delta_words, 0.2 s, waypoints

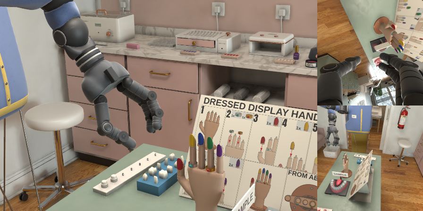R -54 409 991, 55 81 -22, 69 -28 67, 50, tips 0 -37 176, 15 36 178, -15 35 178. Camera 715, -1 33 94, 100 3 0

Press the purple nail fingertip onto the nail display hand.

R left 1 down 3 near 1 tipaway 0t500501500i500500500m500500500
